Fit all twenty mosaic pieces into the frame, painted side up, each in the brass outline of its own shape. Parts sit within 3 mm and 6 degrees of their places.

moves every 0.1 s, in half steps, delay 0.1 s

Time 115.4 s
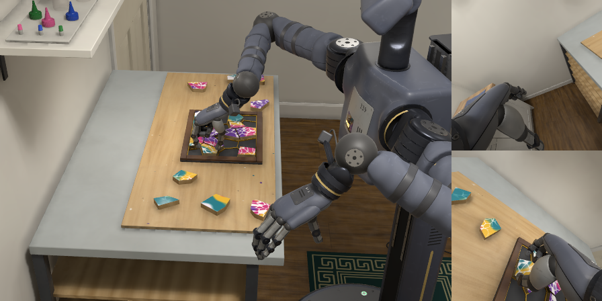C533 R490740635500600499402500518023t515520624i515573625m506544573r491540565l479539559e539680711 L531694478500600500598500519096t515512623i521394624m504394625r487393622l472396602e626676453

R458498404502548500500t500499500i500502500m500500502r500500501l500500501e381504364
R453500394502554500500r500500501e393512348
R452502392500556500500e414518338
R452502392500556502500e432490332
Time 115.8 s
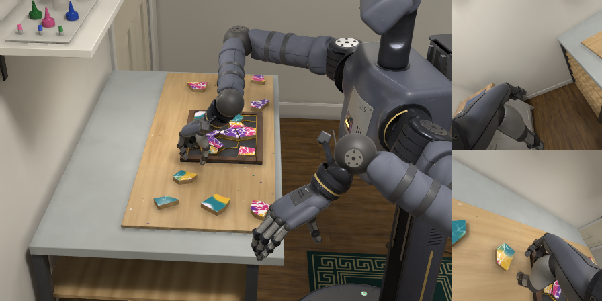C533 R480739615501600500415501553023t515520624i515574625m506544575r490540566l479539560e516680686 L531694478500600500598500519096t515512623i521394624m504394625r487393622l472396602e626676453

R454504392500556502500e452464328 Le479500496
R453502394500556502500e472454326
R456506404500552502500e491470340
R461512420500544502500 Le481496496
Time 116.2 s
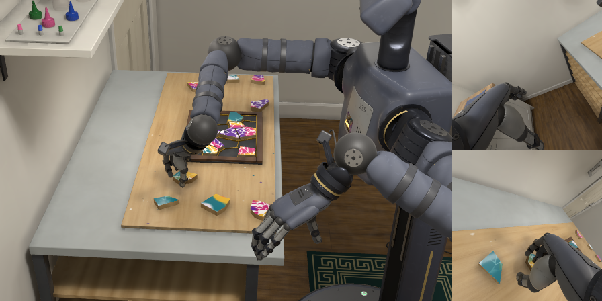C533 R469740592500600500444500583024t515520624i515574625m506544575r490540566l479539560e505674652 L531694478500600500598500519096t515512623i521394624m504394625r487393622l472396602e626676453

R474514442498530500500
R486516467498518500500
R497514488
R502504498500502502500
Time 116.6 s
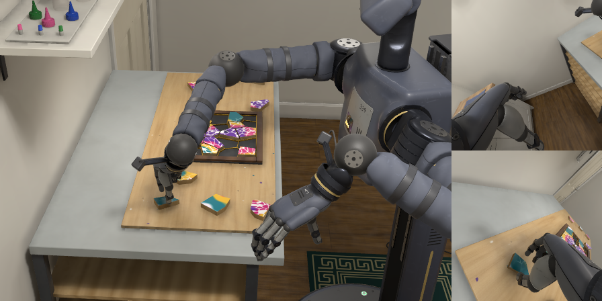C533 R463743581501600500462500592024t515520624i515574625m506544575r490540566l479539560e506676631 L531694478500600500598500519096t515512623i521394624m504394625r487393622l472396602e626676453

R502500502
hold
R502502502
R502508504498502500500
R502514504t500503500i500497500
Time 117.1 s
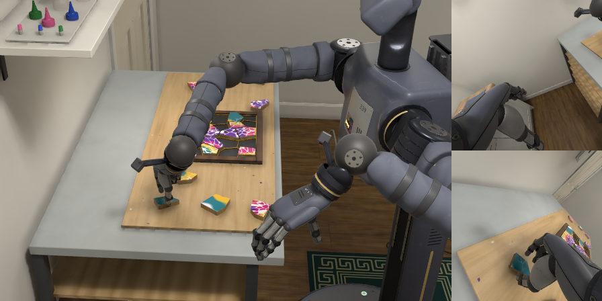C533 R463743581500600500462500592024t515520624i515574625m506544575r490540566l479539560e506676629 L531694478500600500598500519096t515512623i521394624m504394625r487393622l472396602e626676453

R502518504t500509500i500490500
R504516502t500504500i500497500m500500499r500500499l500500499
R504510502t500500501r499500500l501500500
Rt501500500i500499500
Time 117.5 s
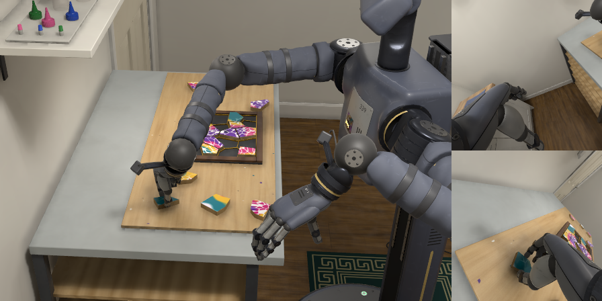C533 R463746581500600500463500593016t515525624i515569625m507544574r490540566l478539560e506678630 L531694478500600500598500519096t515512623i521394624m504394625r487393622l472396602e626676453

Rt500505499i500493499m500500499r500500499l500500499
R504498502t501510498i501489498m500500497r500500497l500500497
R504486502t500510498i501489498m500500497
R504470504500498500500t501511498m500500497r500500497l501501497
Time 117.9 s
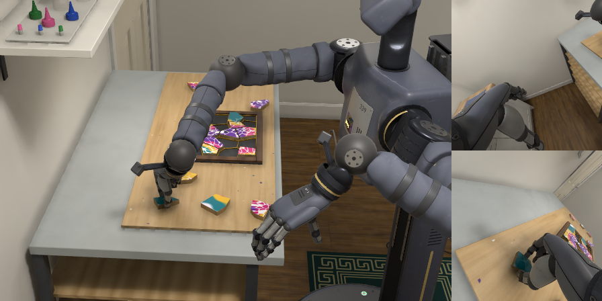C533 R463746581500600500463500593015t515525624i515568625m507544573r490540565l479539558e506678630 L531694478500600500598500519096t515512623i521394624m504394625r487393622l472396602e626676453

R510464515500490500500i501490498m500500497r500500497
R519468532500480500500m500500497l501501498
R532476559500462500500m500500497r500500497l500500498
R545486584500444500500
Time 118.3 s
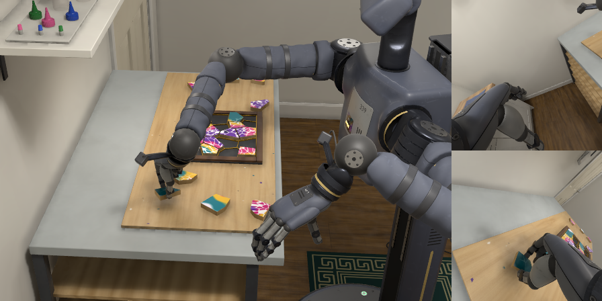C533 R465740584500600500456500590015t515526624i515567625m507544569r490540561l479540555e506674636 L531694478500600500598500519096t515512623i521394624m504394625r487393622l472396602e626676453

R553494601500432500500i502489497m500500497r500501497l500500498e511472642
R560498610500426500500e531470658
R564500614500422500500m500500497r500501498l500501498
R566504614502422498500
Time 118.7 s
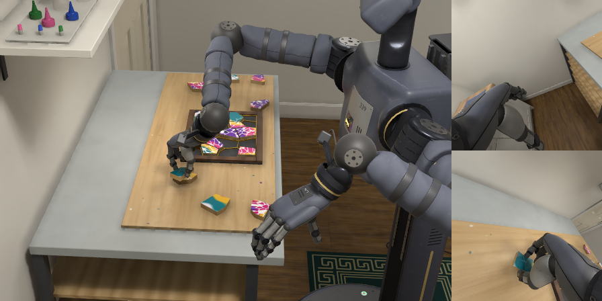C533 R475737604499600499420500560015t515526624i516567625m507544565r490541558l478540553e509667667 L531694478500600500598500519096t515512623i521394624m504394625r487393622l472396602e626676453

R564500610502424498500
R562502608500426498500m500501499r500501499l500501499
R559502604500430498500
R555502601500434500500
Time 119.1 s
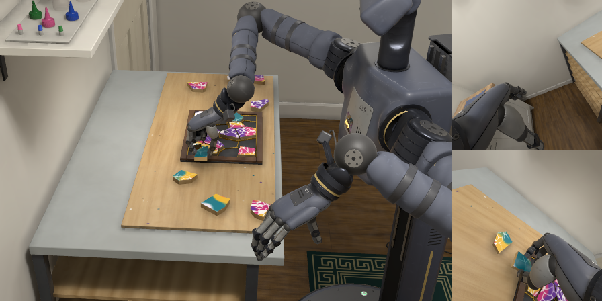C533 R488738628500600500400500507015t515526624i516567625m507544563r490541557l478541552e531668704 L531694478500600500598500519096t515512623i521394624m504394625r487393622l472396602e626676453

R550502593500438500500r499501499
R547502584500442500500
R542502578500446500500
R540500578500448500500
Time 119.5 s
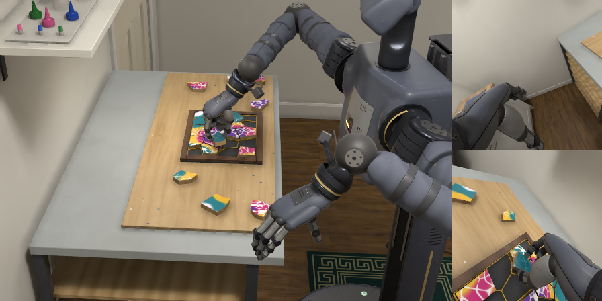C533 R499738647501600500408500461015t515526624i516567625m507545563r490542556l478542551e568678725 L531694478500600500598500519096t515512623i521394624m504394625r487393622l472396602e626676453

R540500578500448500500
R542502578502448500500
R545504580502444500500
R547504585500440500500e534512496
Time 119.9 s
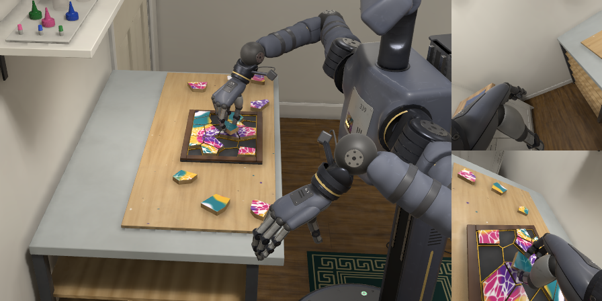C533 R507738663500600500428500430015t515526624i516567625m507545563r489543556l478542551e591685727 L531694478500600500598500519096t515512623i521394624m504394625r487393622l472396602e626676453

R549504587500436500500e518516496
R549508587500436498500e502510500
R547512582500440498500e486502501
R535514561500456498500
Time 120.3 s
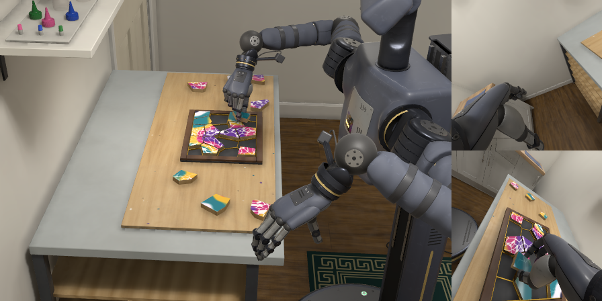C533 R517738682500600500465500406015t515526624i516567625m507545563r489543556l478542551e602689725 L531694478500600500598500519096t515512623i521394624m504394625r487393622l472396602e626676453

R522512538502472498500
R512510519502484498500
R505504506502494500500
hold
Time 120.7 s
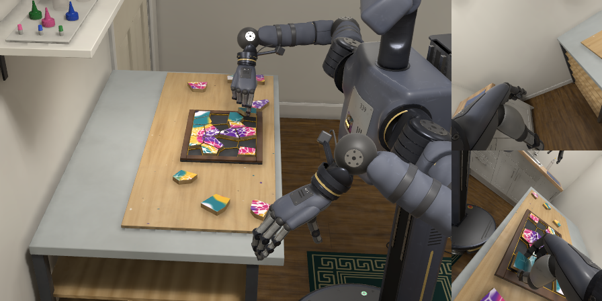C533 R522741691500600499488499401015t515526624i516567625m507545563r489543556l478542551e602689725 L531694478500600500598500519096t515512623i521394624m504394625r487393622l472396602e626676453

hold
R502502498500502500500
R500506498500504500500
R502512500500504500500
